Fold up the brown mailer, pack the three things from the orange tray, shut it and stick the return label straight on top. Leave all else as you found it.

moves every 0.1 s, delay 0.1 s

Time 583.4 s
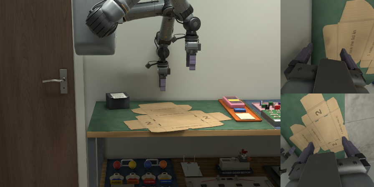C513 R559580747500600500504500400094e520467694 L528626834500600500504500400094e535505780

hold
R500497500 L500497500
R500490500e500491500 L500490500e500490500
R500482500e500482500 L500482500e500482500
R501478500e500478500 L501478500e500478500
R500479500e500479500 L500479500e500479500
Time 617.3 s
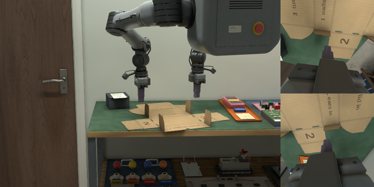C513 R577625778500600501461499592000e639522748 L494625750500600500523500403000e466520688

R547502488499496500500e548493497 L470502462500505500500
R547508488500497500500e543495495 L469507463
R546515489 L470515464499501500500
R543520490499499500500 L471521466
R533523493 L477523474
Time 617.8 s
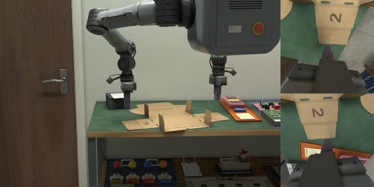C513 R603629772499600501456499590000e662521745 L477629729500600500518500402000e452520671

R518524497500500500500 L487524486
R507518500 L495518497
R502508501 L498508500
hold
hold
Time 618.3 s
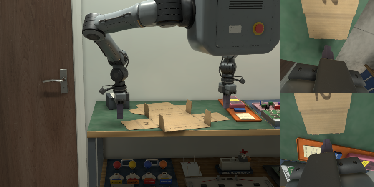C513 R611638771499600500456500590000e665525744 L471638724500600500517500402000e451523669

hold
R501509503 L502510500
R502519505 L503519499
R502520503 L502520499501500500500
R500515501 L500515500e504506504
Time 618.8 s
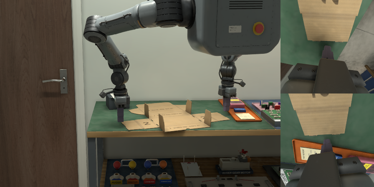C513 R611644772499600500456500590000e662529744 L472644723500600500518500402000e453527670

R500511501 L500511501
R500509500 L500508501
R500506500 L500506500
R499503500 L501504500
R496502499500500499500 L505502501
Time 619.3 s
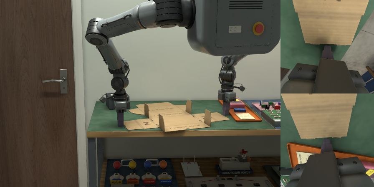C513 R611648773499600500456500590000e660531743 L472648724500600501518501402000e454529671

R492501497 L509501502
R493499497 L508500502
R497499498501500501500 L505500501501499500500
R496498498506502503500 L505499501506497501500
R496497498512505505500e520496495 L506497501512495502500
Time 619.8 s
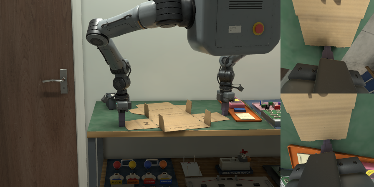C513 R610648772500600504458496590000e661532743 L474648724498600504520504402000e453529670

R496496497513509507500 L506496501515491502500
R495495497512512508500 L506495501515488501500
R495493497509513508500 L506494501512487499500
R495491497506512507500 L505491501509488498500
R494489497503509505500 L506488502506491498500
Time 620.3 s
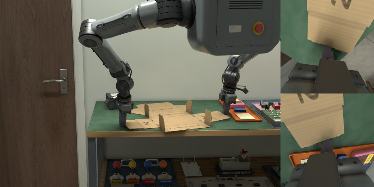C513 R610645771493597525479474594000e672531739 L474645723491597525539526412000e447529659

R494487497500506504500 L506486502503494498500
R493484497498502502500 L507484503499497497500
R492483498496500501500 L508483503497500497500
R489482497495500500500 L510482504497501497500
R488481497495500499500 L511481504496500497500e502490510
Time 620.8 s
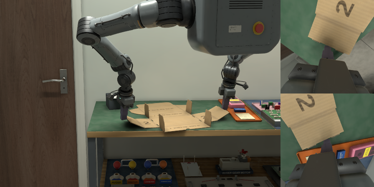C513 R608637770494597522485477596000e673528740 L477637724492597522545523414000e446526658

R487480496495499499500 L513480505495501498500
R485480496495498499500e488489508 L515480506495502498500
R483479495495497499500e484488509 L517479506495502498500
R480478494494497499500 L519478507495503498500
R477477491493496498500 L523478508494504498500
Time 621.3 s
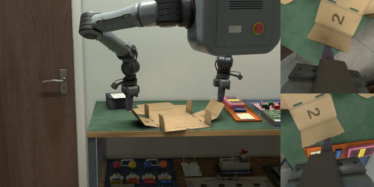C513 R600626768496599513481487597000e666522744 L484626727496599513542514410000e449521666

R473478488493495498500 L527478510493505498500
R468481486494494498500 L532481512493506498500
R465486484494494498500 L536485513494506498500
R463491484495495498500 L538491513496505498500e524496531
R462496484497496499500 L539495513497504499500
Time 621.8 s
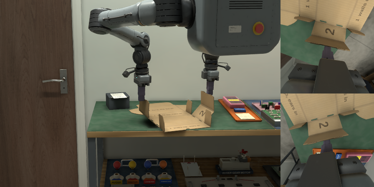C513 R582617760500600501471499596000e649520748 L502617733500600502533502406000e459518681

R462500486 L538500513
R464504488499499500500e465503500 L537504512
R471505490 L530505509
R478503493 L521503507
R489501496 L511502503
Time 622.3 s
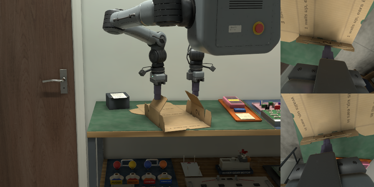C513 R565618754500600500468500595000e632522748 L520618739500600500532500405000e471520692

R497500499
L501500501
hold
L500499500
R504496502 L495496498
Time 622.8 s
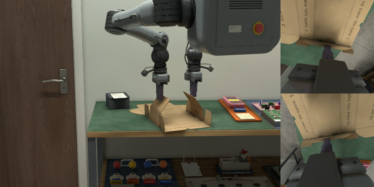C513 R564618754500600500469500595000e632522748 L520618739500600501532501405000e472520693

R509492503 L490492497
R514487505e514486503 L486488496
R517484505e514477504 L483484494
R517482506e516479503 L483481494e486483490
R511484504e511483502 L489482493500500500540e491478494
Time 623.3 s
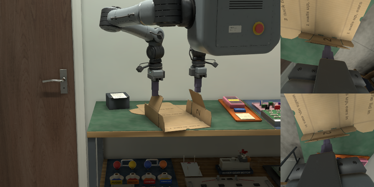C513 R572611756500600500468500595000e639514749 L513611736500600501532501405000e465515688

R489497501e488494500 L509491488500500500540e498487500
R468514498498500499500e463508498 L530501480499500500540e508501507
R465528496492500497500 L540507477499500500540e513508511
R473535498487500495500 L541509480500500500540e517511513
R480537498486500495500 L537513484501499500534e519514513
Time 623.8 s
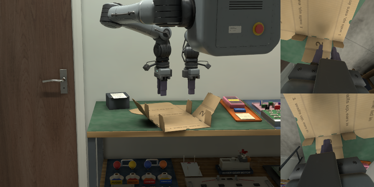C513 R560620756504599488469512594000e620519747 L527611727500600500532500405045e469515692

R484535499488500496500 L532516490502497500500e521514513
R489538501492500498500 L532520491502496501500
R493543502497501499500 L535521492502496501500
R498542502 L539524491502496500500
R499529501 L539525490502496500500
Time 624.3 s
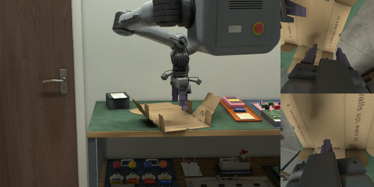C513 R554641755509596475470527592000e597535733 L547622722499600504538504408064e483524699

R500517502501500501500e491511491 L535528492502496501500
R501510502e496506496 L529533494502497501500
R501509499e498505497 L520533495502498500500
R501509495500500500500e501503499 L509529498501499500500
R501507495e503502501 L501520500
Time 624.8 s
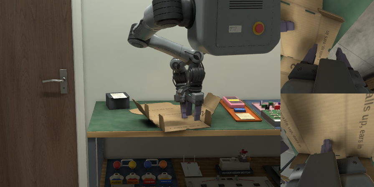C513 R554647755508597476470526592000e595539729 L560639719497600507543507410064e498537701

R501506494e503503500 L499509499
Re501504499 L500502498
hold
hold
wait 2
L500500497
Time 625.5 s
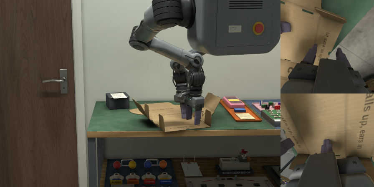C513 R554648755508597476470525592000e595539730 L560641719497600507543508410064e498538701

hold
hold
hold
L499509498
L499517498499501500500
L499516499
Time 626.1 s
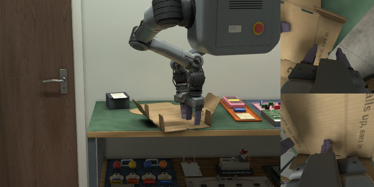C513 R554648755508597476470525592000e595539730 L560643718497600507542507410064e499540700

L500510500
L500507500
L500504501
L498502504
L497501508
